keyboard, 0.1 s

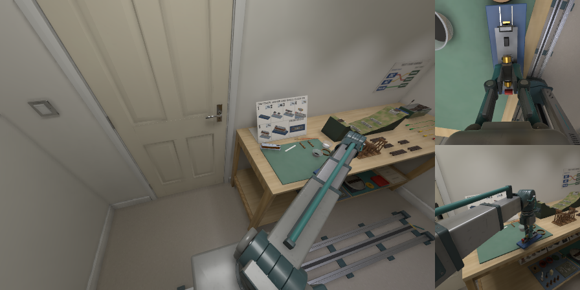R 669 695 531, 8 99 7, 46 3 -89, 14. Base. Camera 756, 0 70 72, 100 0 0

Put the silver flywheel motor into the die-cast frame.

> d2 f1 x14
